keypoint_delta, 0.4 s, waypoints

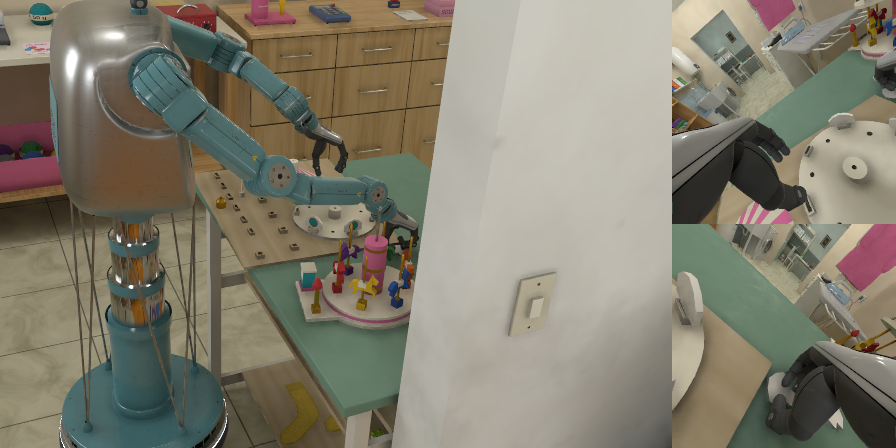R 238 1081 1765, 1 100 0, 94 -1 34, 7, tips 18 30 107, 18 59 108, 6 43 74. L 49 964 1978, 6 99 -8, -87 1 -50, 48, tips 15 -15 124, 22 -78 125, 4 -78 125. Base. Camera 1084, 4 50 87, 100 -7 0

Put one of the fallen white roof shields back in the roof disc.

R501495501477499491524499508t498484503i497521503m500500500 L500500500496500498504500502t499500500i500500500m500499500 B500500500
